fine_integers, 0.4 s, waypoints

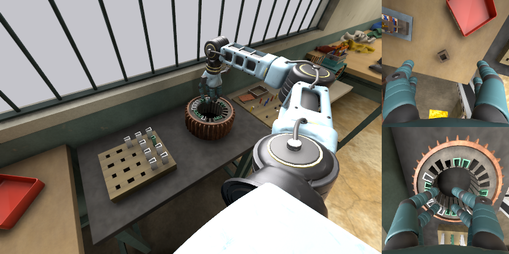R 436 -566 155, 7 -2 -100, -96 28 -7, 23, tips 18 -20 131, 19 20 131, -19 19 131, -19 -19 131. L 511 294 287, 0 0 -100, 0 -100 0, 112, tips 19 66 131, 19 -66 131, -19 -66 131, -19 66 131. Base. Head -49 46. Camera 106 -62 587, 45 -52 -72, -75 -66 0
43640,-56579,15496,-18626,24725,-932,2310,1842,-1967,13077,1857,1963,13112,-1857,1925,13105,-1857,-1948,13097,51061,29372,28728,-31411,-8,33,11170,1857,6611,13104,1857,-6607,13105,-1857,-6607,13105,-1857,6615,13101,0,0,0,-8533,8075

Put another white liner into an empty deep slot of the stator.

49051,-40961,15529,-18718,24862,-579,2321,1844,-1977,13078,1857,1971,13105,-1857,1878,13101,-1857,-1880,13100,51065,29407,28708,-31423,-8,16,11170,1857,6611,13104,1857,-6607,13105,-1857,-6607,13105,-1857,6615,13101,12,4,4,-8505,8073
